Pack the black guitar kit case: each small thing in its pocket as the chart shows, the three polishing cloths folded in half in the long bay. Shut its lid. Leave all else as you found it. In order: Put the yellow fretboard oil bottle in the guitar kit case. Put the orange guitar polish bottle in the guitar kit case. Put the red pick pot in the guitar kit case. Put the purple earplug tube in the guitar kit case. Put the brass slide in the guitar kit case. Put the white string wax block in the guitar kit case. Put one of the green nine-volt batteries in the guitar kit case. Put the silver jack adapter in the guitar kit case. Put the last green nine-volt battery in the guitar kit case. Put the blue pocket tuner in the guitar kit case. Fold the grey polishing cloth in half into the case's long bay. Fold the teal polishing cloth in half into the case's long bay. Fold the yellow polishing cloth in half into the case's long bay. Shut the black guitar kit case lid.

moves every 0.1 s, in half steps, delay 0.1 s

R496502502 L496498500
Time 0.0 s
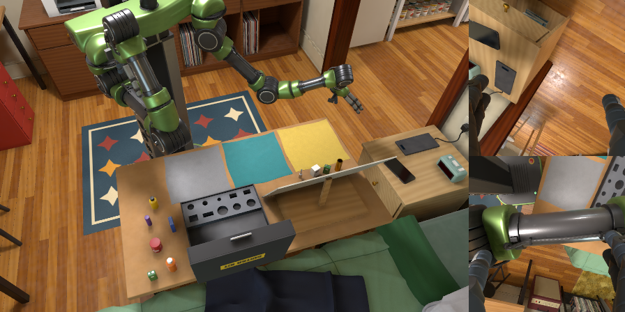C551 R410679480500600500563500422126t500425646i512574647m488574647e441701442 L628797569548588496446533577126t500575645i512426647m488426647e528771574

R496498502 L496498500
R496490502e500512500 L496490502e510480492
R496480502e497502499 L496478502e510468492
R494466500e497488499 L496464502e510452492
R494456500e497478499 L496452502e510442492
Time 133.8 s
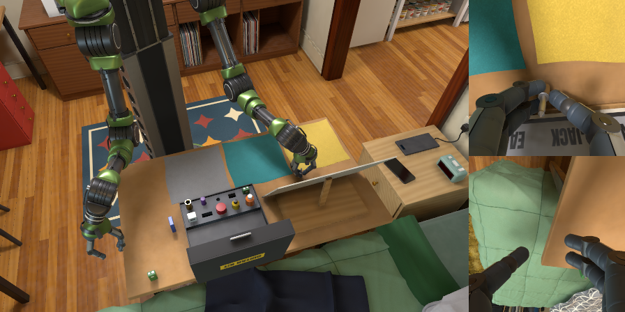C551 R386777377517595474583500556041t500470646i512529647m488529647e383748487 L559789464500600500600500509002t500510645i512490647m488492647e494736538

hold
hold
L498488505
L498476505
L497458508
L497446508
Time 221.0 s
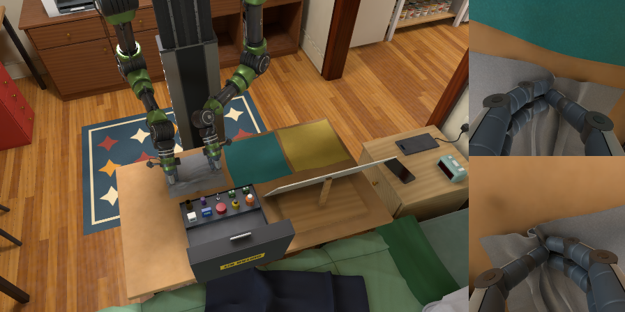C551 R427794461501600499485501599000t500494643i512508645m488507645e387715557 L470794477501600498542498409000t500507647i512495647m488495648e514721563

R501488502 L500492504
R502484504 L499486503
R502482504 L499482503
R500482504 L499480503
R501480502 L499478503
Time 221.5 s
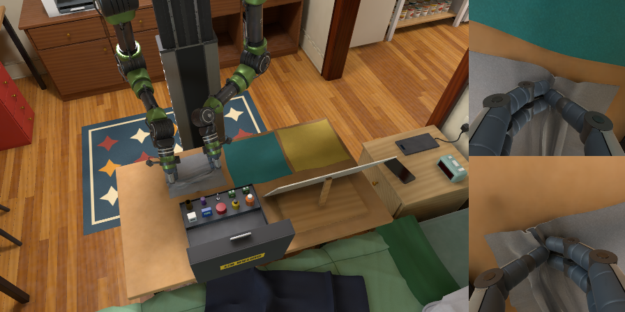C551 R428791461501600499485501599000t500494643i512507645m488507645e387714557 L470792477501600498542498409000t500506646i512495647m488495648e514721564

R501480502 L499480503
R501486502 L499486503
hold
hold
hold
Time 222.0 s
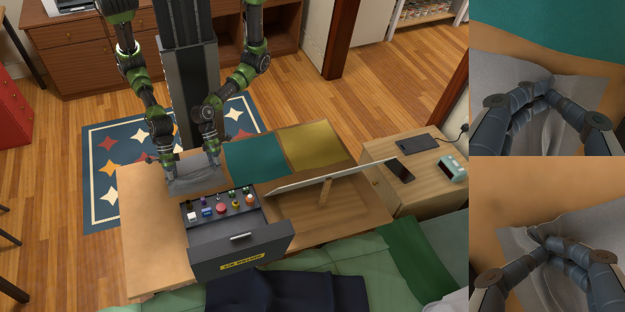C551 R428788461501600499485501599000t500494643i512507645m488507645e387714558 L470788477501600498542498409000t500506646i512495647m488495648e515721564

hold
R501488502 L502488499
R503472501499500498500 L503472497
R503452503 L505452491499498498500
R505438502498502496500 L508438488
R506426500 L509426485500498496500
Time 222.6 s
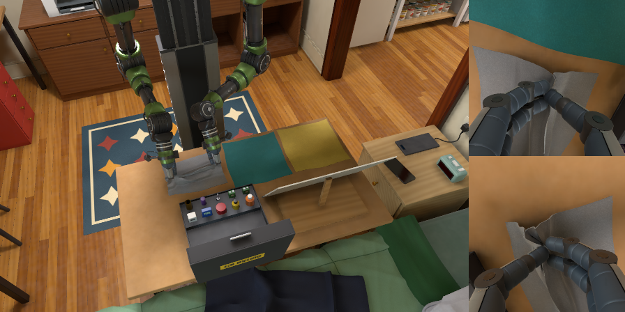C551 R428781461502600499485502599000t500494643i512507645m488507645e386713559 L471781476502600498542498409000t500506646i512495647m488495648e514721564

R507420497498502496500 L510418483500498496500
R510418492498502496500 L512416478500498496500
R514418486496502495500 L515416474498498496500
R519418477495502493500 L520418470498498494500
R521420472495502493500 L520420466497498493500
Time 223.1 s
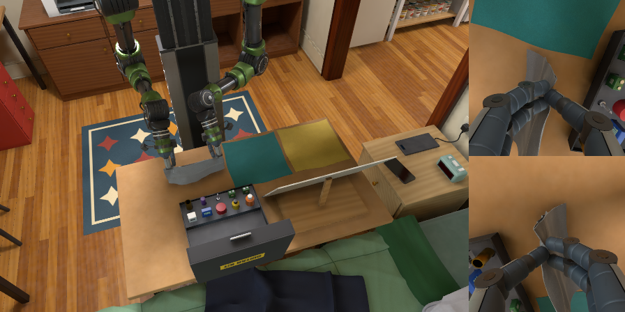C551 R430763458505600496487504599000t500494643i512507645m488507645e387714558 L474763470504600498543496410000t500506646i512495647m488495648e511721561

R525424466497502493500 L525426461497498493500
R526430459497502493500 L527430456497498493500
R531438448495502493500 L531438448497498493500
R534448440495502493500 L532446441497498493500
R537460433495502493500 L535460433498498494500
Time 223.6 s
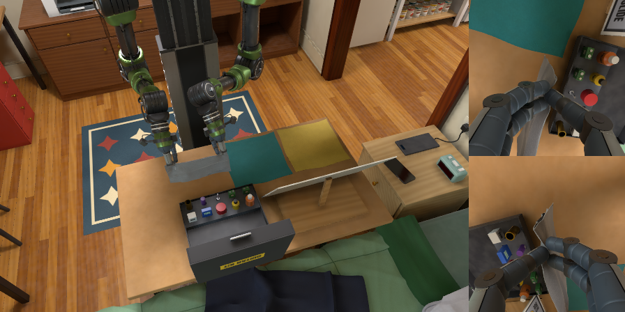C551 R436748448510599493488508599000t500494643i512507645m488507645e392718547 L480748460510599496545492411000t500506646i512495647m488495648e506721552

R537474428496500495500 L537474428496498495500
R538486424496500495500 L538486426496498495500m500511495
R539494421494500496500 L538494424496498495500
R539498421494500496500 L538498426496498495500
R539500421494500496500 L538498424496498495500
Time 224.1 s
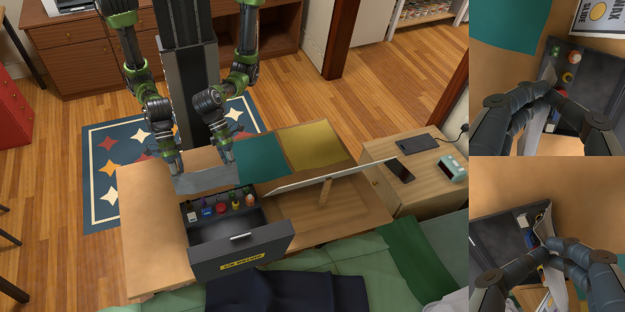C551 R445744431514599490489512599000t500494643i512507645m488507645e400721531 L489744443513599494546489412000t500506646i512495647m488495648e502720541

R537500422496502495500 L538500426496500495500
R537500422496502495500 L538500424496500495500
R536500420496502495500 L538500424494500496500
R538500419493500494500 L537500422494498496500
R536504420 L535502423
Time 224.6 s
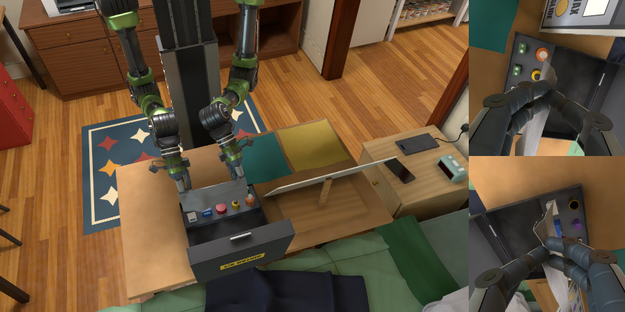C551 R453744412517598487490515598000t500494643i512507645m488507645e407721515 L497744425516598491546485412000t500506646i512495647m488495648e501717529

R534506421494500496500 L534506421497498497500
R532510420 L532510420497500497500
R531514418495500498500 L530514420495500498500
R529518419 L530518420
R527520419 L527520419496500500500
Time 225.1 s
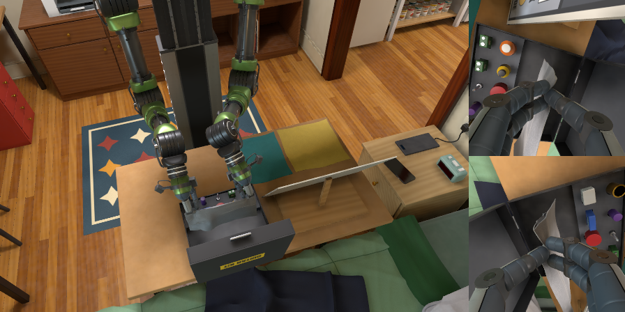C551 R460747394519597484490518598000t500494643i512507645m488507645e414717500 L504746407518598489546482413000t500506646i512495647m488495648e500711515

R525522420497500499500 L527522419
R525522420495500498500 L526522422496500500500
R522520428 L523518430
R519516440 L519516440
R514510455 L515510457497500499500
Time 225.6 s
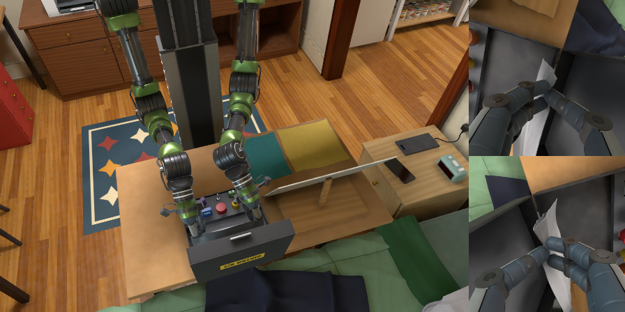C551 R465751377520597483490519598000t500494643i512507645m488507645e419712487 L509751390518598488546481413000t500506646i512495647m488495648e501703501

R509508470 L512508471
R506504484 L507502486497500499500
hold
hold
hold
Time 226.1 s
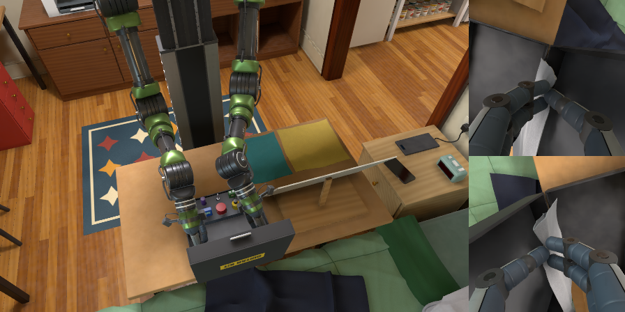C551 R466752372520596482490520598000t500494643i512507645m488507645e420709483 L510752385518597487546480414000t500506646i512495647m488495648e501700497

hold
hold
hold
hold
R501506502 L502506504
R503514501 L503514501
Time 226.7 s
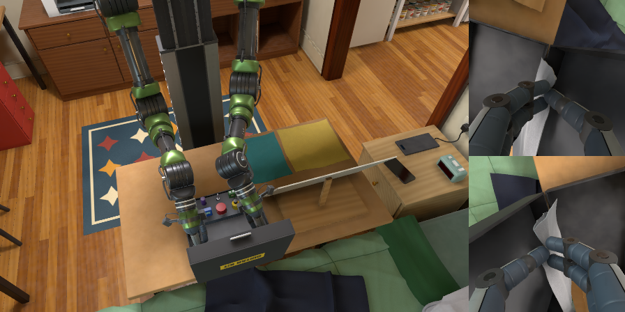C551 R466752372520596482490520598000t500494643i512507645m488507645e420709483 L510752385518597487546480414000t500506646i512495647m488495648e501700497

R504526498 L506526500
R506534498498502501500 L508532499
R504540500500502500500 L507538501
R502542504 L504542505
R498542512503500501500 L500542515503500501500
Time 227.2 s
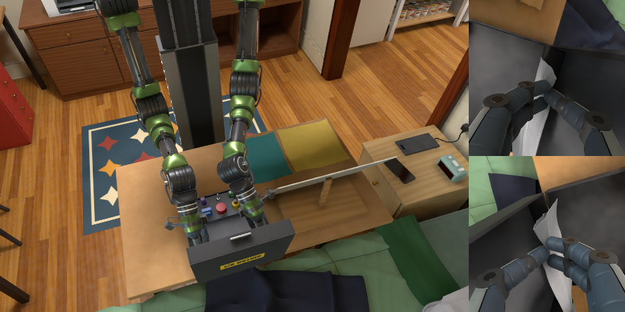C551 R467759371519596482491520598000t500494643i512507645m488507645e421709482 L511758384518597487546480414000t500506646i512495647m488495648e502699496

R495540519503500501500 L497540523
R493538529505500502500 L493536531504502500500
R490536534 L491534536504502500500
R489534535505500502500 L491532536505500502500
R489534535505500502500 L491532536507500501500
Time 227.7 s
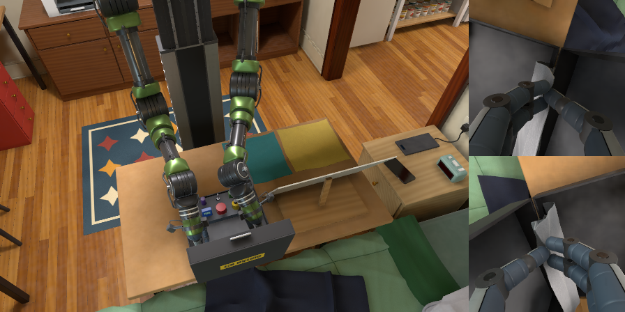C551 R466767376518597485491517598000t500494643i512507645m488507645e419711485 L510767389518598490546483413000t500506646i512495647m488495648e501701499

R490534534507500501500 L491534536508500503500
R490534534507500501500 L491534536508500503500
R490532534507500501500 L491534536507500501500
R490534534508500503500 L491532536507500501500
R490534534508500503500 L491532536507500501500
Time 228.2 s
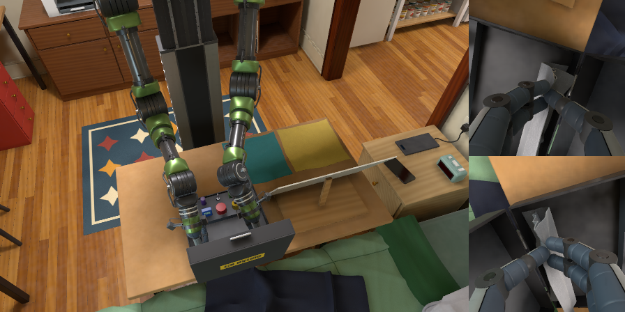C551 R464774383517598490491512599000t500494643i512507645m488507645e418713489 L508774396516599495546488412000t500506646i512495647m488495648e501703502

R490534534508500503500 L491532536507500501500
R490534534507500501500 L492532534505500502500
R490536534507500501500 L491534536505500502500
R490534534505500502500 L491534536506500504500
R490534532505500502500 L491534536507500501500
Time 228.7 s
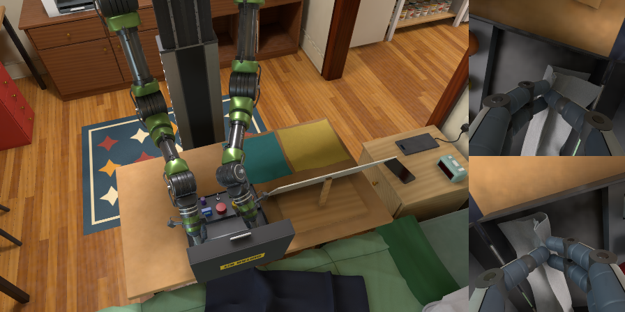C551 R462782389516599495491506599000t500494643i512507645m488507645e417714492 L506782402514599500546493411000t500506646i512495647m488495648e501705505

R490534534505500502500 L491532536507500501500
R490534534507500501500 L491532536507500501500
R492530532505500502500 L492530534
R492526527505500502500 L494526528503500503500
R494520522 L497520523503500501500
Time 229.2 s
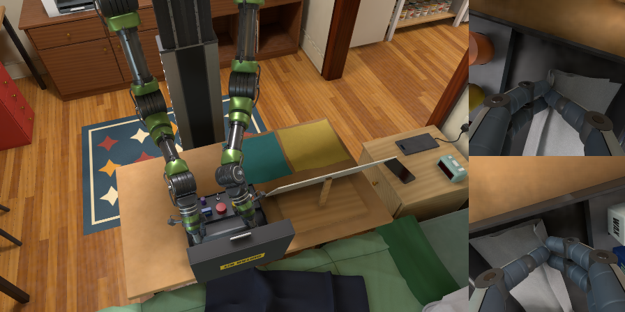C551 R460789395514599499491502600000t500494643i512507645m488507645e416715495 L504788408513599505546498411000t500506646i512495647m488495648e501706506

R496514517 L496512517
R498508510 L498506512
R499504507
Rm500496499
hold
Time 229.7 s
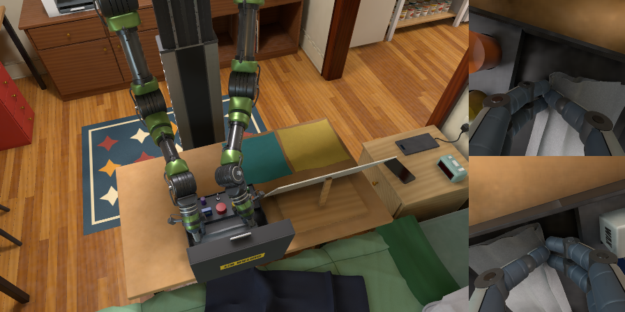C551 R459792398514599501491500600000t500494643i512507645m488507645e416716496 L503792411513599506546499411000t500506646i512495647m488495648e500707507

hold
hold
Rt500505498
hold
R499498503m500496498 L502496504
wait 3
Lt500487494
R501498502t500502499i500498499m500499499 Lt500491495i500506497m500508496
Rt500494501i500505501m500506501 L502496504t500503498i500496499m500496498
R501496502t500491503i500507502m500508502 Lt500502499i500498500m500498499
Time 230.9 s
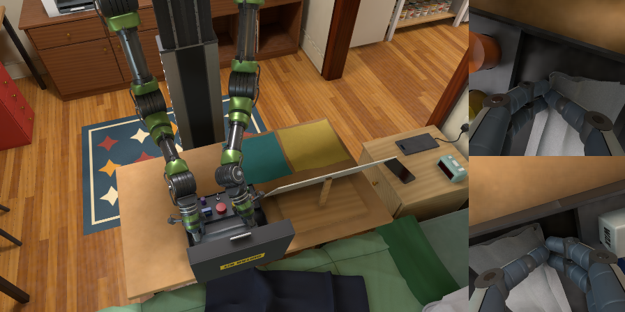C551 R459791398514599501491500600000t500493643i512508645m488508645e415716496 L503791411513599506546499411000t500506646i512494647m488495647e500707507

R501496502t500487503i500511502m500511502 L502494504t500511500i500489500m500489500
Rt500491502i500508501m500508501 Lt500513500i500487500m500487500
R501496502 L502494504t500510500i500490500m500490500
hold
R499494503 L502492504
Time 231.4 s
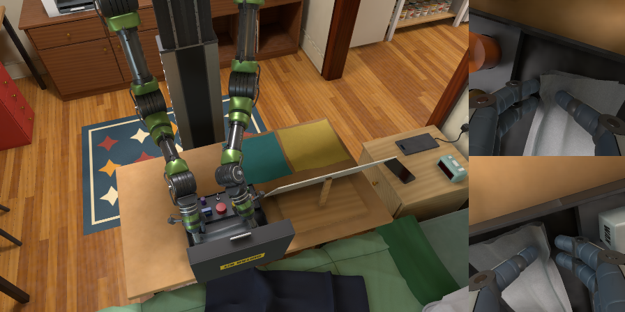C551 R459790398514599501491500600020t500481646i512518646m488518647e416716496 L504790411513599506546499411019t500519645i512482646m488482646e500707507

R499490503t500499500i500501500m500501500 L500488504t500501500i500499500m500499500
R498482501 L500480504m500499500
R500472500t500498500i500502500m500502500 L501472502t500502500i500498500m500498500
R500460500 L501460502
R503450501t500498500i500502500m500502500 L501450502t500502500i500498500m500498500
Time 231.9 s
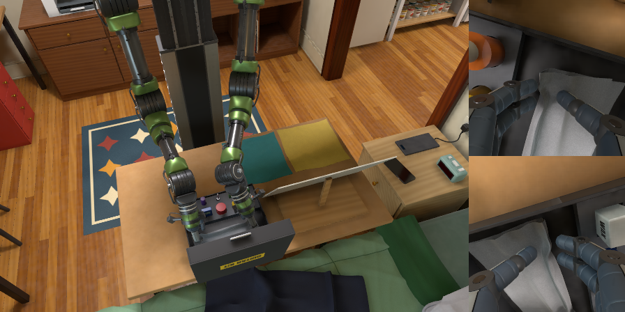C551 R459786397514599501491501600023t500479646i512520646m488520647e415716496 L504786410513599506546499411023t500521645i512480647m488481647e501708509

R501442502 L501442502
R501442502 L501442502
R499458503 L501458502
hold
hold
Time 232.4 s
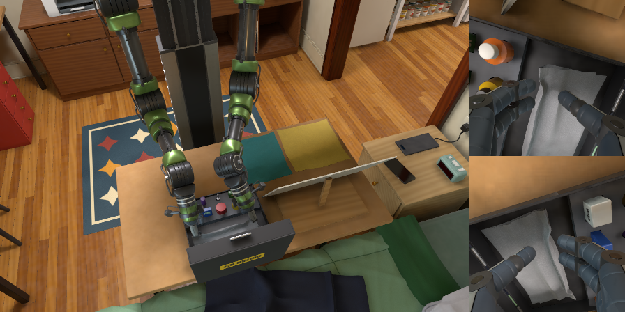C551 R459776397514599501491501600026t500478646i512521647m488521647e415716497 L504776410513599506546499411025t500522645i512479647m488479647e501709511

hold
R499486509t500499500i500501500m500501500 L499486509t500501500i500499500m500499500
R498472520t500498500i500502500m500502500 L497470519t500503500i500498500m500497500
R495456539 L493456535
R491454558t500497500i500503500m500503500 L492454553t500503500i500496500m500496500
R491460577501498502500i500503500m500503500 L491462573501498502500t500502500i500497500
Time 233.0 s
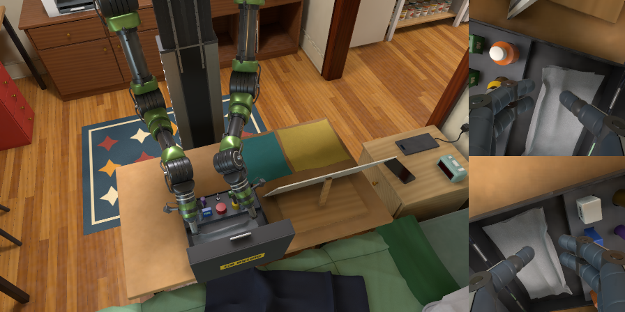C551 R459771401514599501491501600029t500476646i512522647m488522647e413718502 L503771413513599506546499411030t500524645i512478647m488477647e501712516

R489474593500496504500t500497500i500503500m500503500 L492474590499498503500t500503500i500496500m500497500
R490486602500494506500t500497500i500503500m500503500 L492486601500498504500
R492494605500494506500i500503500m500503500 L493494607t500503500i500497500m500497500
R494498606500494506500t500497500i500503500m500503500 L494498606501498502500
R499502607500494506500t500497500i500503500m500503500 L499500607501498502500t500503500i500497500m500497500
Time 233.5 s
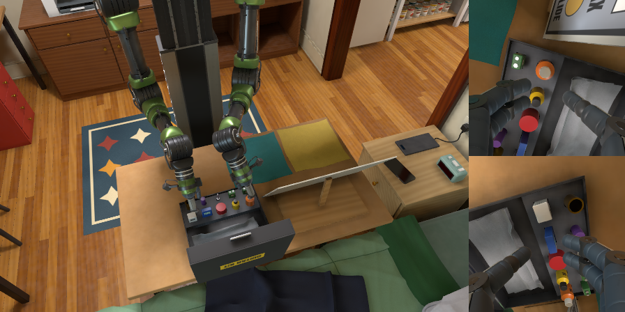C551 R457766421510599501487501599037t500472646i512527647m488527647e406721518 L502766433510599505547500412038t500528645i512473647m488473647e504719535

R511506606500494506500m500503500 L509504605499498503500
R523510601500496506500t500497500i500503500m500503500 L521510604t500503500i500497500m500497500
R538514597500496504500 L536516598501498502500
R549518592500496504500t500497500i500503500m500503500 L548520590501498502500t500503500i500497500m500497500
R558522587 L555522585
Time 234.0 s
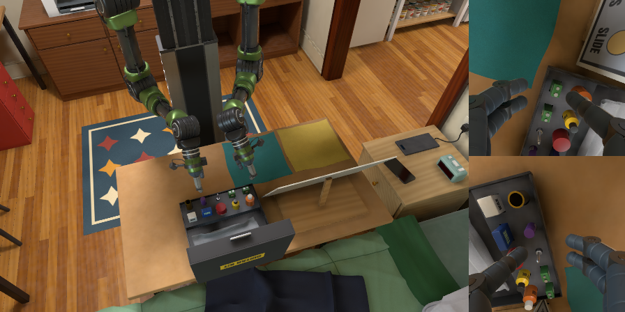C551 R461767442506600501484500599045t500468646i512530647m488530647e399721529 L506767454509599505548500412045t500532645i512470647m488470647e508721556

R561522585502496504500t500497500i500503500m500503500 L559522584500498500500t500503500i500497500m500497500
R562522582501496502500i500502500 L561522583500498500500t500502500i500498500m500498500
R562522582499496503500t500498500i500503500m500502500 L561524583t500502500i500498500m500497500
R561524583499496503500i500502500 L561524583500498500500t500502500i500498500m500498500
R561524583t500498500i500503500m500503500 L559524584t500503500i500497500m500497500
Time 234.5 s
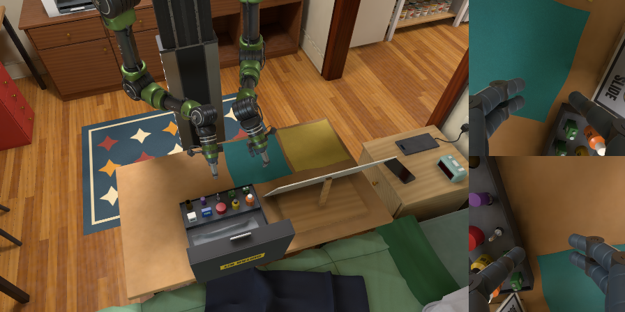C551 R474772460503600500481501598051t500465646i512534647m488533647e397721529 L519772472508600505549500413051t500535645i512467647m488466647e509719576

R561522583502496504500i500502500m500502500 L558522582500498500500t500502500i500498500m500498500
R560522581t500497500i500502500m500503500 L557524580500498500500t500502500i500498500m500498500
R555520575502496504500 L554520573
R548518564 L547518565500498500500i500498500
R536514550501498502500i500501500 L534514551t500501500m500499500
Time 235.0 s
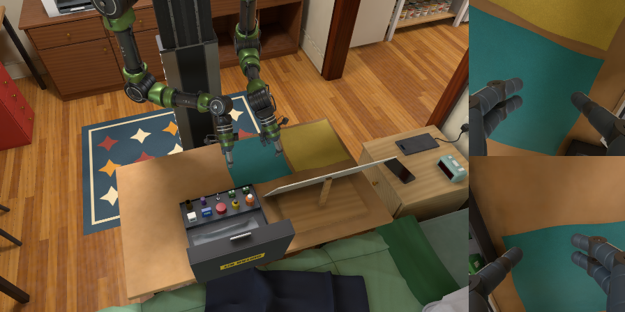C551 R487776477501600500479500598056t500462646i512536647m488536647e401721526 L531776489507600505551501414056t500537645i512464647m488464647e502715590

R524510538 L524510536i500499500
R513506521 L513508521
R505504511
hold
hold
